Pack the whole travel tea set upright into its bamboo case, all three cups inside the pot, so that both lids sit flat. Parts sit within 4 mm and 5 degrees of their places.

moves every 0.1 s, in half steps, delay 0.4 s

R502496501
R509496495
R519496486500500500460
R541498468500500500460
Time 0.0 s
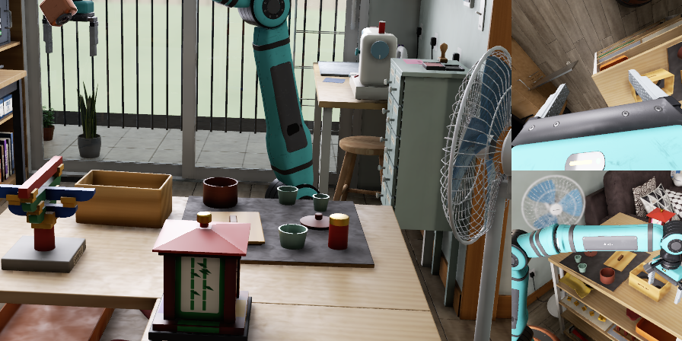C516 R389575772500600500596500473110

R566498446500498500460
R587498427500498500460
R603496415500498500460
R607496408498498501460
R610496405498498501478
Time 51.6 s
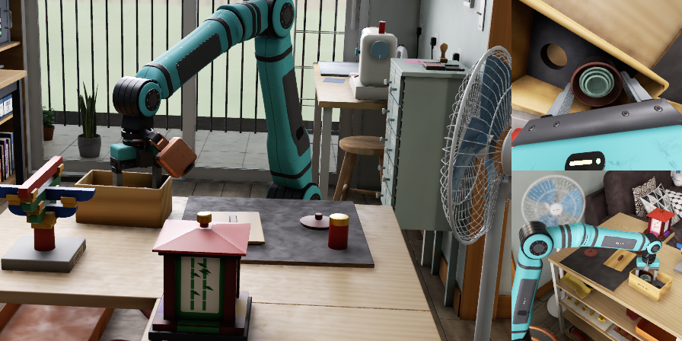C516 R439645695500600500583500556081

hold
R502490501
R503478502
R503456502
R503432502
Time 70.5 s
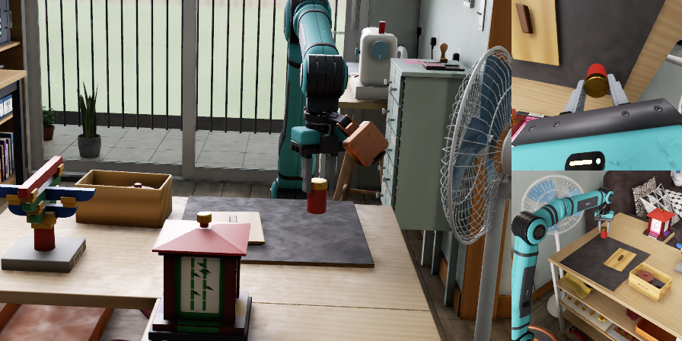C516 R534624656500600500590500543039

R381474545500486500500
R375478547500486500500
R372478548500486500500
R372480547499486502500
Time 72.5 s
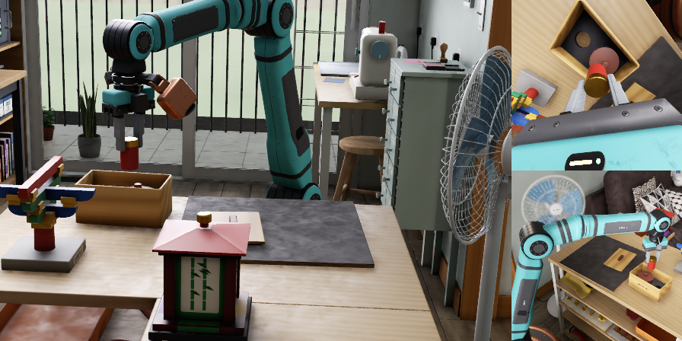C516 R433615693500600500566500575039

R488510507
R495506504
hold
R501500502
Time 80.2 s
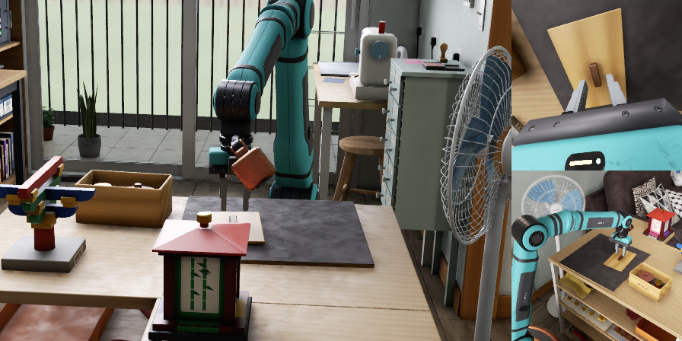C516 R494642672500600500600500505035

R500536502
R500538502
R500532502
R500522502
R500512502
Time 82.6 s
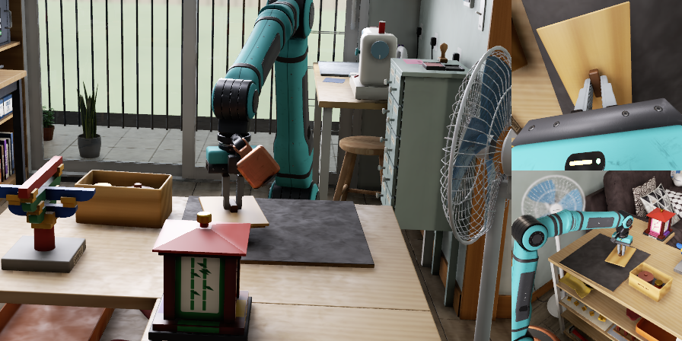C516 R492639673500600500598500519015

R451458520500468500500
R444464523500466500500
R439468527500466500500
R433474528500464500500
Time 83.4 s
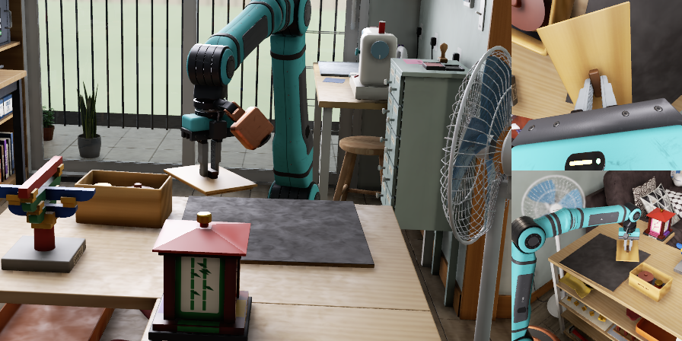C516 R478624678500600500584500555015

R411496537501454501500
R411498537501454502500
R411500537501454502500
R410504537500454500500
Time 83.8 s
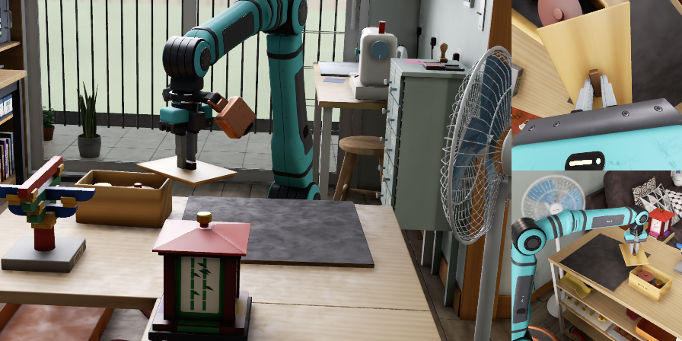C516 R465621683501600500569500572015

R412508535500454500500
R421512533500458500500
R434516528501464502500
R452516522501472502500
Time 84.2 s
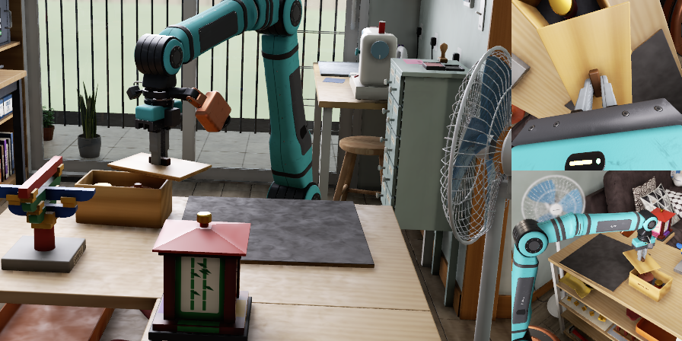C516 R450621689500600500547500588015

R469516515500480502500
R485512509500486500500
R495508505
hold
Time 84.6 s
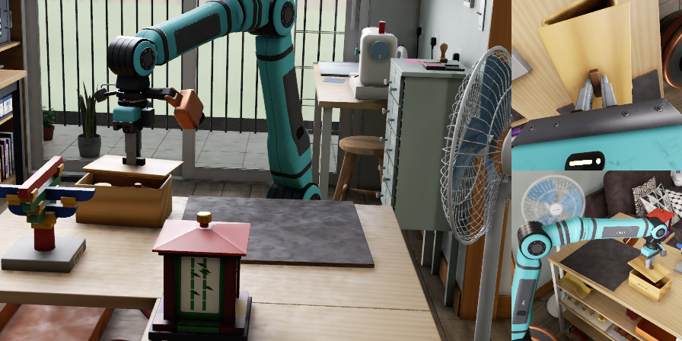C516 R436624695501600500523500597015

R502500500
hold
hold
hold
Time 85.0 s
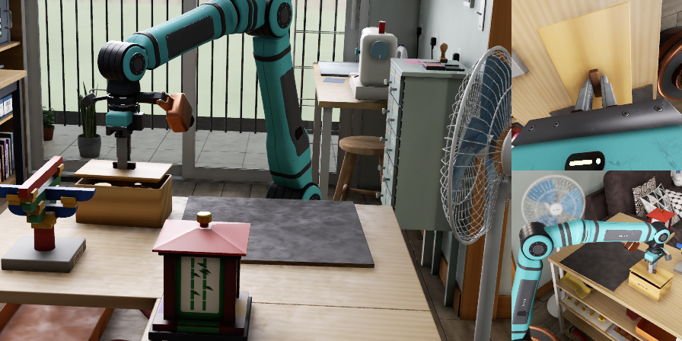C516 R432627696500600500513500599015

hold
hold
hold
hold
R504496501
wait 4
R502502502
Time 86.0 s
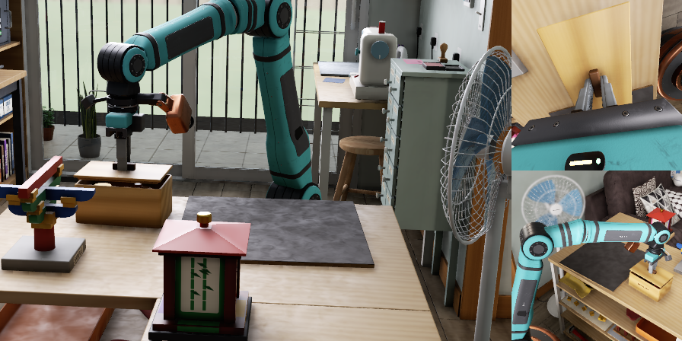C516 R432627696500600500513500599015

R504508501
R504514501
R504514501
R502512502
R502510502
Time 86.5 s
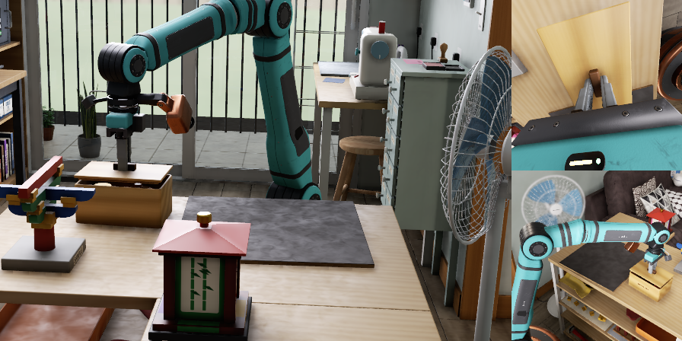C516 R432628696500600500513500599015

hold
hold
hold
hold
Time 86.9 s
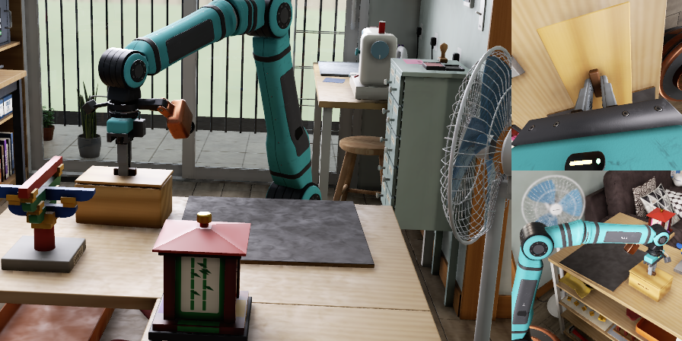C516 R432630696501600500513500599015

R502498502500500500512
hold
hold
hold
R502496502
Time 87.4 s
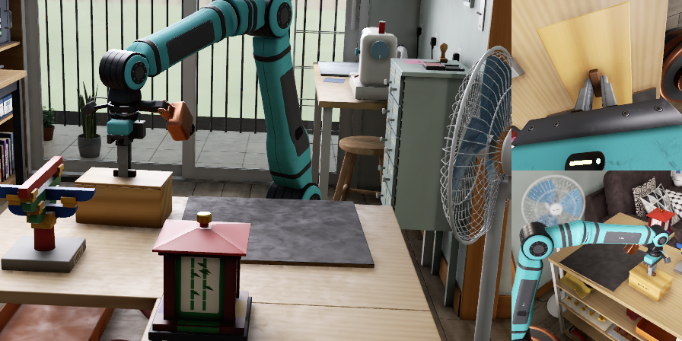C516 R432631696500600500513500599015

R502486502
R502472502
R502444500
R502422500500500500540
R504408501500500500540
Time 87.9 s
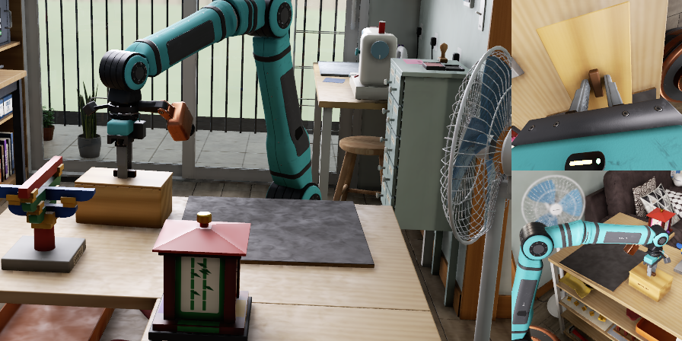C516 R432631696500600500513500599027

R502410502500500500540
R502426502500500500540
R502444502500500500533
R502466502
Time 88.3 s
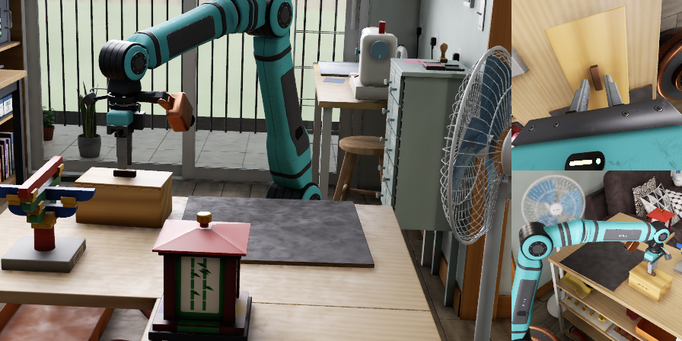C516 R432624696500600500513500599037

R502478502
R502488502
hold
hold
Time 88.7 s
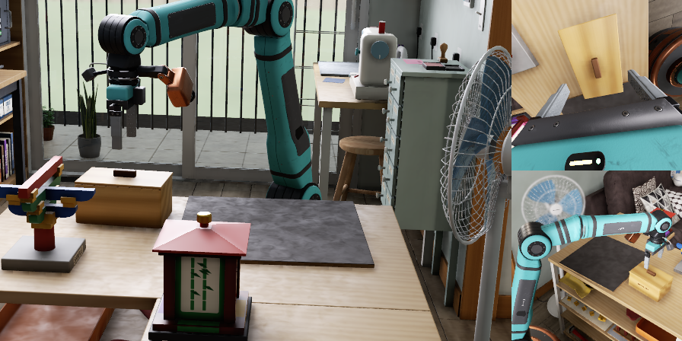C516 R432611696500600500513500599110

hold
hold
hold
hold
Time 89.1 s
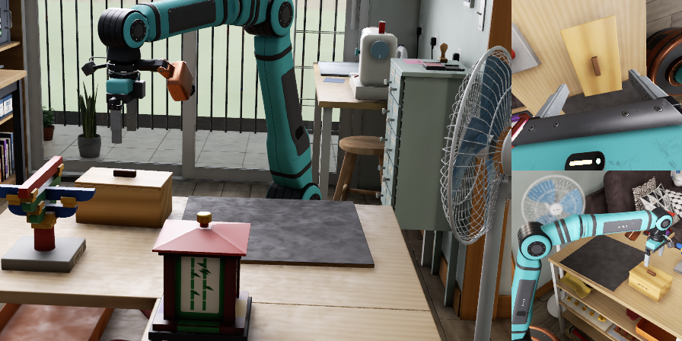C516 R432609696500600500513500599110

hold
hold
hold
hold
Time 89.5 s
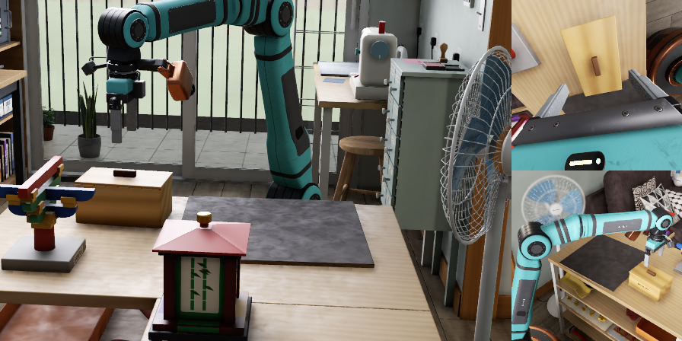C516 R432609696500600500513500599110

hold
hold
hold
hold
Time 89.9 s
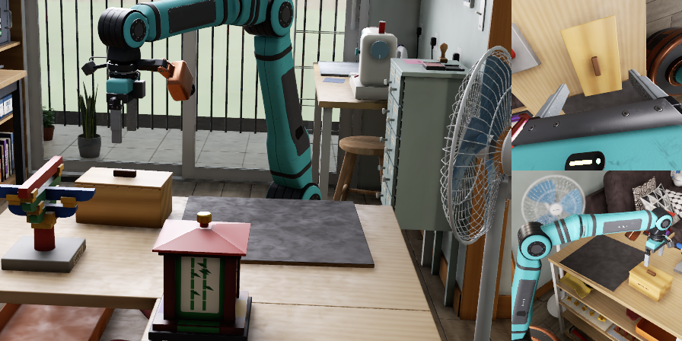C516 R432609696500600500513500599110

done
